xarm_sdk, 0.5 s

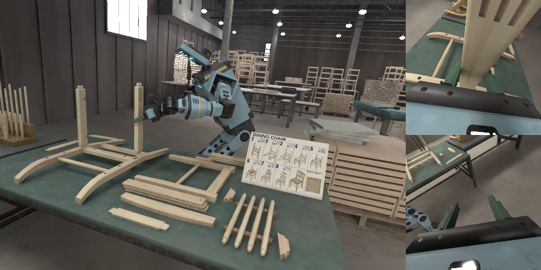R 221 -753 862, 75 44 -49, 51 -86 0, 68. L 590 535 891, 76 -44 -48, -50 -87 0, 50. Base. Camera 523 1867 1182, -20 -94 -26, -98 19 8
right.set_servo_cartesian([221.3, -752.6, 862.0, -179.7, -60.5, 30.1])
right.set_gripper_position(523)
left.set_servo_cartesian([590.1, 535.3, 891.1, 179.8, -61.5, -29.9])
left.set_gripper_position(384)
base.move(0.0, 0.0, 0.0)

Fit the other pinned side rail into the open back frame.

right.set_servo_cartesian([221.3, -751.8, 862.7, -179.7, -60.5, 30.1])
left.set_servo_cartesian([589.6, 536.4, 891.4, 179.9, -61.6, -30.1])
left.set_gripper_position(306)
base.move(6.2, -14.4, -1.4)
